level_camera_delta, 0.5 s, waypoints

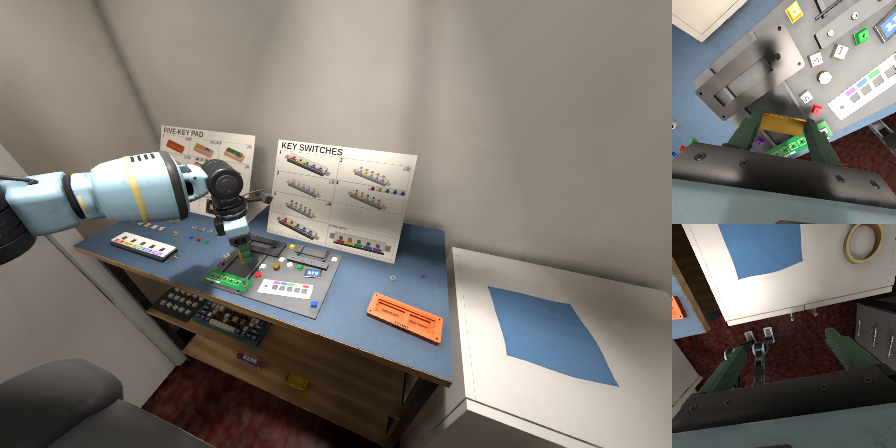R 454 273 81, 0 100 0, 95 0 -32, 110. L -239 414 436, 1 100 2, 42 1 -91, 59. Base. Camera 473, 0 60 80, 100 0 0

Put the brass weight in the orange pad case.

R500499500500500500500 L681492431508463495495 B500500500
